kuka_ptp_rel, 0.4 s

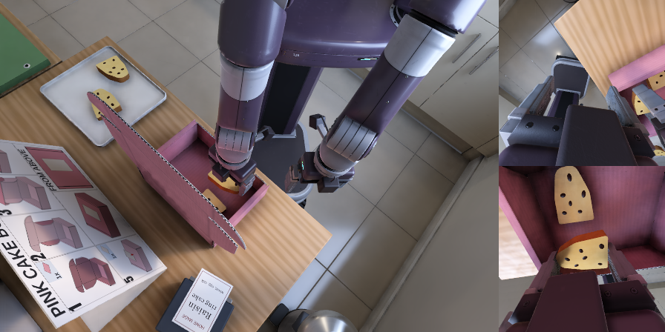R joints 9 38 26 112 3 6 33, 367 -238 79, -1 1 -100, -71 -71 0, 81. L joints -36 39 23 87 0 32 36, 410 -61 137, 0 0 -100, 0 -100 0, 94. Torso joints 780. Base. Camera 644 -283 782, -40 12 -91, 5 99 11

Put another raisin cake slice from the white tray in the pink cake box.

R: PTP_REL {A1 -0.11, A2 6.04, A3 6.11, A4 -8.27, A5 3.60, A6 -4.04, A7 -3.48}
R: GRIP(75.4)
L: PTP_REL {A1 -0.03, A2 -0.08, A3 0.04, A4 0.09, A5 -0.02, A6 -0.07, A7 0.05}
